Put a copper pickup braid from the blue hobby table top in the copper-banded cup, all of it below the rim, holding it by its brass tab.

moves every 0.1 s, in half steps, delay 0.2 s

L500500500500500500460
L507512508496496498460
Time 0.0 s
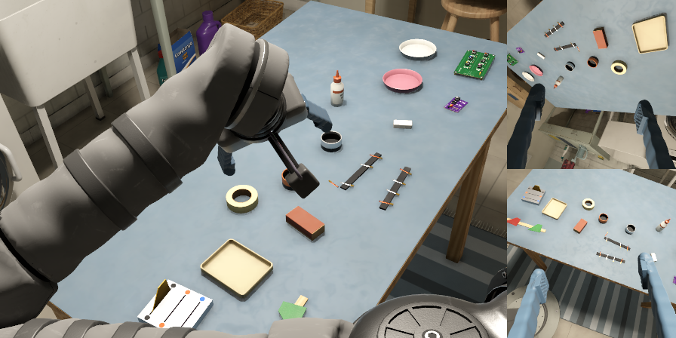C541 R579605405439573530518476595124e690600396 L497615394510577562406528480124e430592303

L521530521492490498460
L539556539484484497460
L555578551478478496460
L565594560474472494460
L571600561472470493460
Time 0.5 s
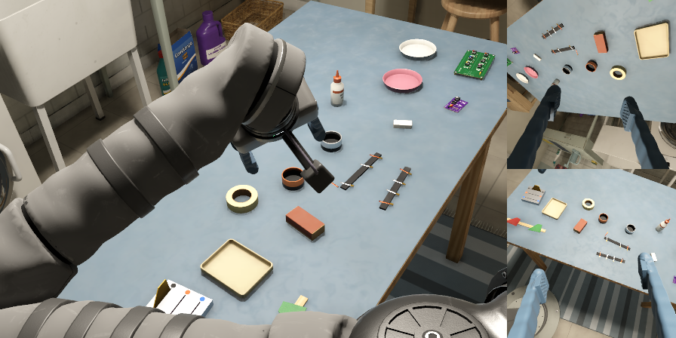C541 R579605405439573530518476595124e690600396 L501620398508581559408529473084e431593310

L573602560471470495460
L574600558471470495460
L576600559471470495472e578518615
L577600557474470494500e580506607
L578600555474470494500e584504598
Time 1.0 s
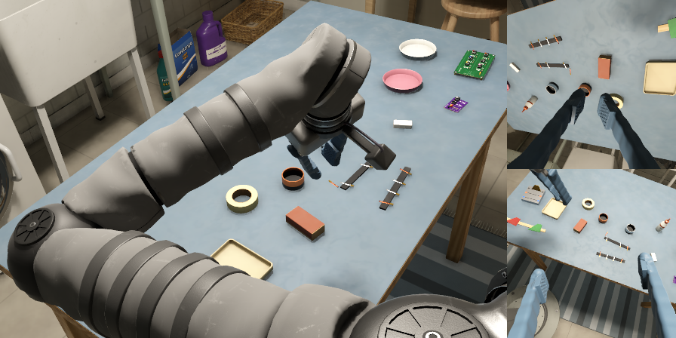C541 R579605405439573530518476595124e690600396 L515640410501591542417524450007e443600339

L579600553474470494500e590514590
L581600554474470494500e594518585
L581600552475472492500e601528577
L583598553475472492500
L584598551475472492500
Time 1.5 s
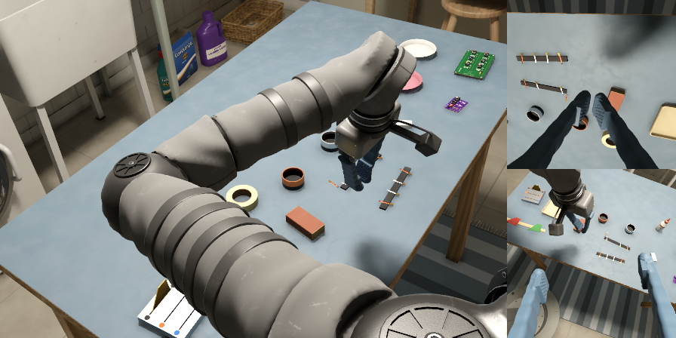C541 R579605405439573530518476595124e690600396 L532661421497597523431515429004e461603359

L580592550477474493500
L572582544478476494500
L561566536483480494500
L547550527487484496500
L532532517493490497500
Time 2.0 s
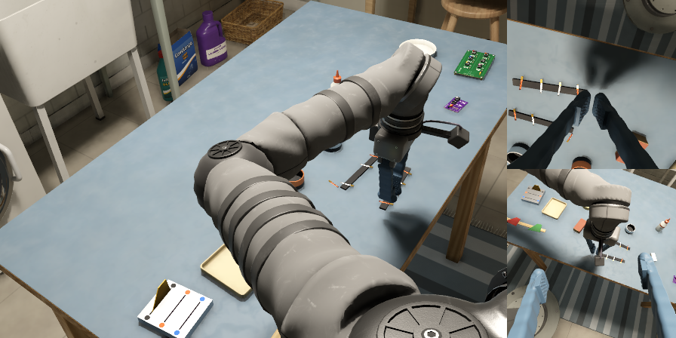C541 R579605405439573530518476595124e690600396 L548680431498600504446503416004e485611371

L517518510
hold
hold
L500500500
hold
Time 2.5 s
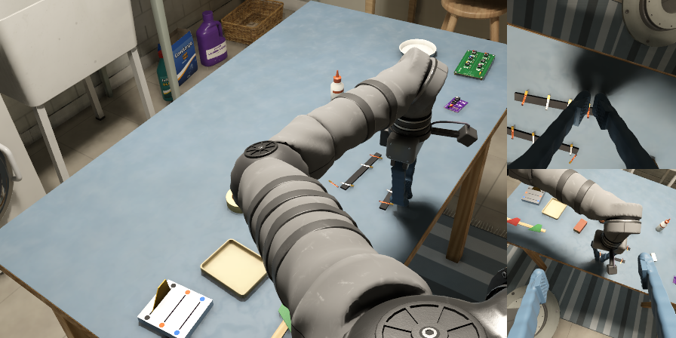C541 R579605405439573530518476595124e690600396 L553685434500600499451499413004e495614374

L498502499
L496512503
L494524504
L494528504
L497524501
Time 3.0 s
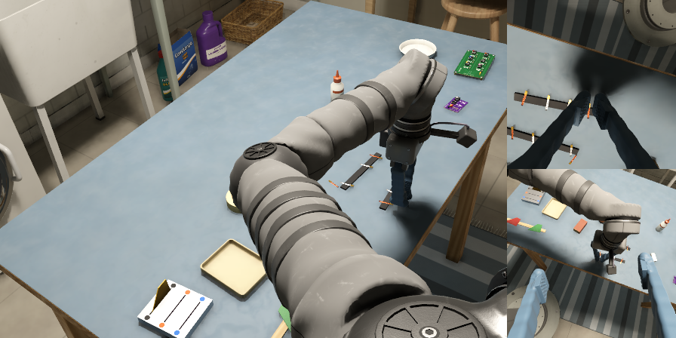C541 R579605405439573530518476595124e690600396 L553686434500600500451500413004e495615374

L500516500
L500510500
hold
L498504499
L497504501
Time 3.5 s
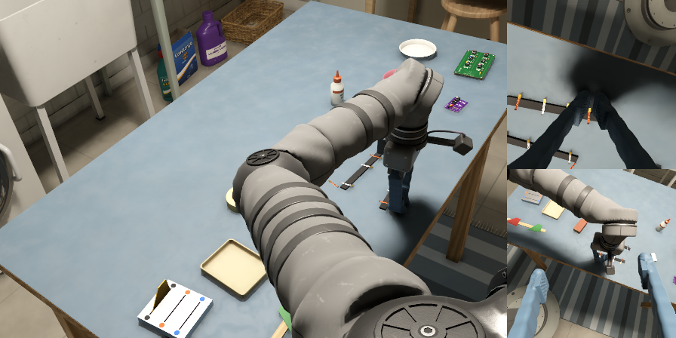C541 R579605405439573530518476595124e690600396 L552690434500600500451500413004e496617373

L495506502
hold
hold
hold
hold
L497504501500498500500
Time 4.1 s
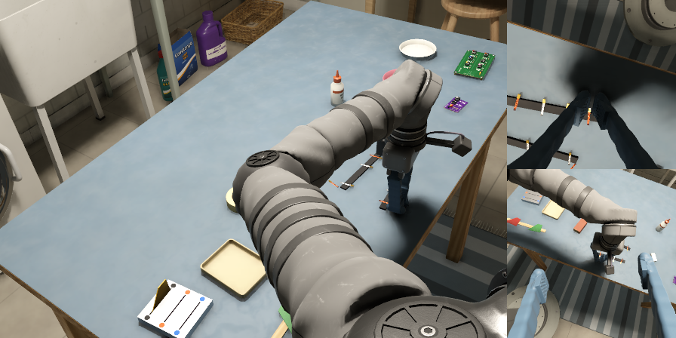C541 R579605405439573530518476595124e690600396 L552691434500600500451500413004e495617373

L498504499500496500495
hold
hold
hold
hold
hold
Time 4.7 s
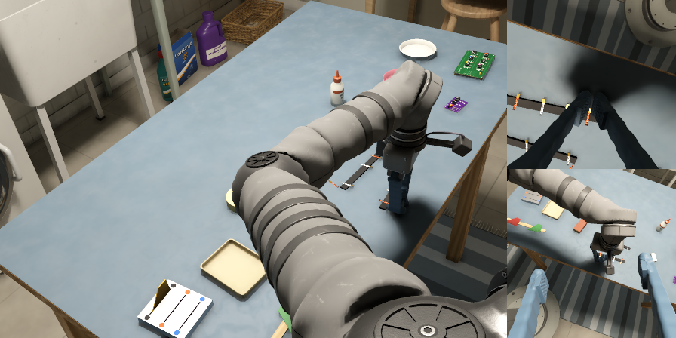C541 R579605405439573530518476595124e690600396 L552691434500600500452500412001e495617373

hold
L500496500
L500490500
L500480500
L500474500
L500470500
L500470500
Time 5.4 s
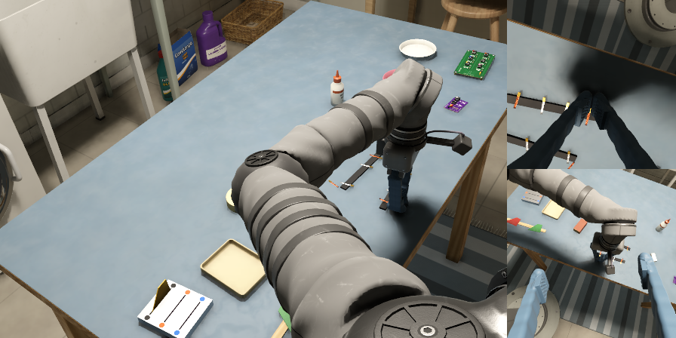C541 R579605405439573530518476595124e690600396 L552690434500600500452500412001e495617373

hold
L500488500
hold
hold
hold
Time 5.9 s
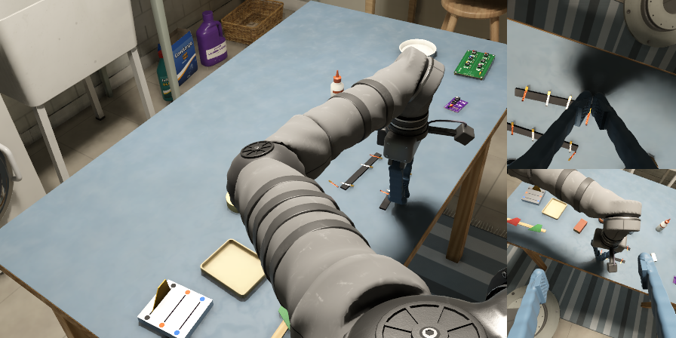C541 R579605405439573530518476595124e690600396 L552685434500600500452500412001e494614374

L493492505505490494500
L486486511511480487500
L475478515516470481500
L470474517517466475500
L464472520517464473500
L460472523516462470500
